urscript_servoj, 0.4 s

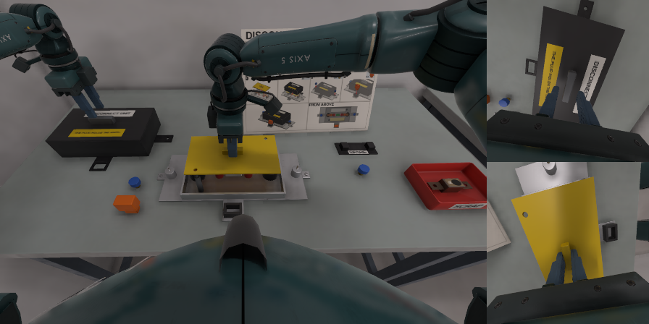R joints 102 8 -104 87 -77 79 -15, 445 25 105, 0 0 -100, -100 -2 0, 13. L joints 98 42 -105 48 -79 87 -84, 591 418 115, 0 0 -100, 100 2 0, 34. Torso joints 401. Base. Head 0 50. Camera 106 0 459, 64 0 -77, 0 -100 0
servoj([1.7784, 0.1465, -1.8216, 1.5208, -1.3518, 1.3701, -0.2626]) # right
rq_move(224) # right
servoj([1.7049, 0.7375, -1.8328, 0.8406, -1.3852, 1.5134, -1.4655]) # left
rq_move(176) # left
set_torso([0.401])
set_base([0.000, 0.000, 0.0000])
set_head([-0.0009, 0.8727])

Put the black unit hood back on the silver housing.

servoj([1.7712, 0.1448, -1.8260, 1.5187, -1.3577, 1.3645, -0.2625]) # right
rq_move(255) # right
servoj([1.6881, 0.7322, -1.8326, 0.8272, -1.3876, 1.4986, -1.4772]) # left
